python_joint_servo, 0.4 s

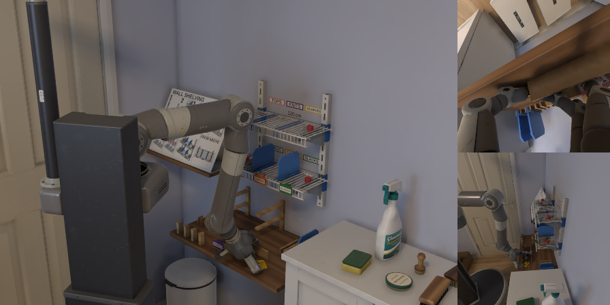R joints 42 82 5 110 19 -58 -56, 472 -306 16, 47 -38 -80, 83 49 26, 17, tips 0 -22 158, 30 97 175, 0 18 161, -30 95 176. Torso joints 929. Base. Camera -1366 -697 1131, 91 25 -34, 26 -97 0
arm.servo_j([0.725, 1.438, 0.085, 1.916, 0.326, -1.006, -0.978])
arm.gripper.move(0.017)
arm.move_thumb(0.000, -0.022, 0.158)
arm.move_index(0.030, 0.097, 0.175)
arm.move_middle(0.000, 0.018, 0.161)
arm.move_ring(-0.030, 0.095, 0.176)
torso.move(0.929)
base.move(0.000, 0.000, 0.000)

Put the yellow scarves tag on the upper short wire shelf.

arm.servo_j([0.741, 1.382, 0.089, 1.967, 0.319, -1.001, -0.985])
arm.gripper.move(0.002)
arm.move_thumb(0.000, -0.015, 0.155)
arm.move_index(0.030, 0.095, 0.176)
arm.move_middle(0.000, 0.005, 0.154)
